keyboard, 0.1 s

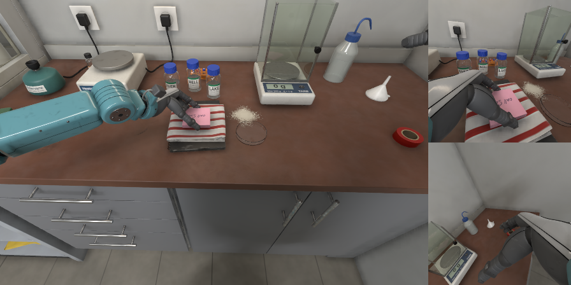R 318 113 284, -25 58 77, 97 18 18, 96, tips 15 -12 123, 21 106 124, 4 106 125. L -53 366 438, 72 69 1, 2 0 -100, 49, tips 17 -3 127, 15 -90 128, 6 -45 63. Camera 1309, 0 74 67, 100 0 0

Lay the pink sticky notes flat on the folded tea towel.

L> r1 x15 thumb 0 5 0 index 0 -5 0
